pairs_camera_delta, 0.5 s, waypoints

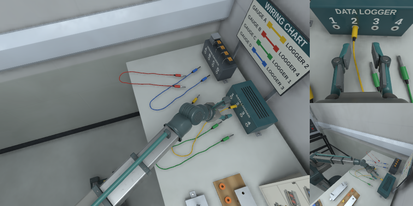R 315 37 793, 79 -1 61, 35 82 -45, 40. Base. Camera 804, -4 -46 -89

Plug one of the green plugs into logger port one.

position x=-50 y=+57 z=-16 rotation rx=+0.1 ry=-3.3 rz=-7.9 | base forward=+0 left=+0 turn_left=+0.0
